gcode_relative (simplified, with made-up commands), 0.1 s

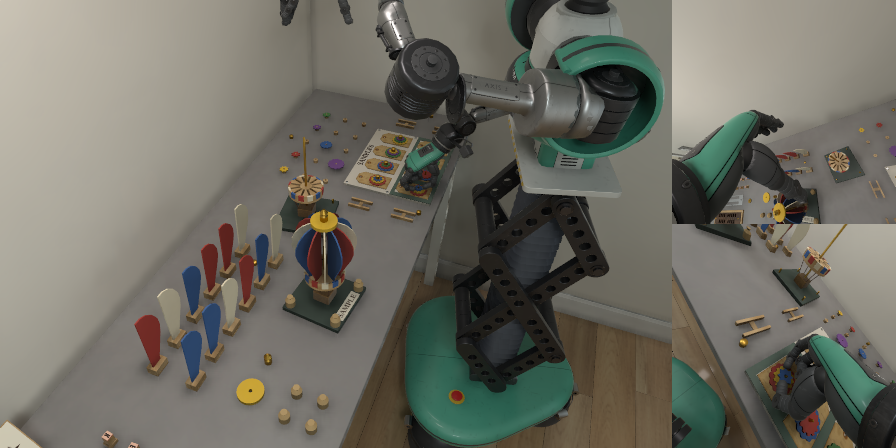R 251 -160 14, -3 4 -100, 97 26 -2, 10, tips 17 29 106, 18 64 109, 6 45 63, -10 43 56, -22 42 51. L 499 -15 542, 0 0 -100, -100 0 0, 96, tips 15 12 123, 21 -106 124, 4 -106 125, -13 -107 122, -28 -104 102. Base. Camera 343 1046 975, 8 -73 -68, -99 -12 0

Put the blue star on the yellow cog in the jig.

T1 G91 G1 X0.0 Y0.0 Z0.0 A0.0 B0.0 C0.0 S0.0
T1 M100 (thumb) -0.4 -0.6 1.4
T1 M100 (index) 0.0 1.5 0.7
